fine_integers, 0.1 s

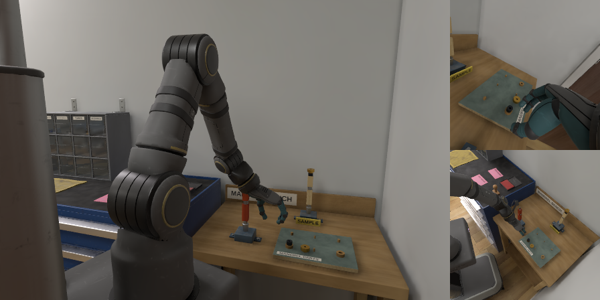R 473 -25 889, 31 5 -95, 13 -99 -1, 30, tips 13 18 104, 20 60 105, 6 60 105. Base. Camera -221 -335 1217, 81 56 -17, 56 -83 0
47277,-2486,88859,-30683,-2014,-4970,2954,1252,1823,10430,2028,6036,10499,552,6039,10519,0,0,0

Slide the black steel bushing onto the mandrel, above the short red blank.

48504,-6198,86723,-30891,-1218,-4573,3016,1272,1740,10425,2028,6043,10497,548,6047,10515,-4,-1,0
